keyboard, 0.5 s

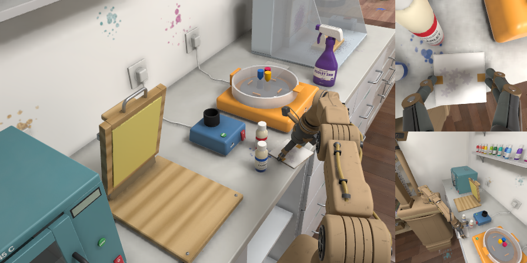R 233 725 835, -22 92 32, 75 -5 66, 84, tips 0 -50 122, 10 49 123, -10 49 123. Camera 744, -4 61 79, 100 6 0

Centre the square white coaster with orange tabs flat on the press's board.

> x24 thumb 0 5 -1 index 0 -5 0 middle 0 -5 0
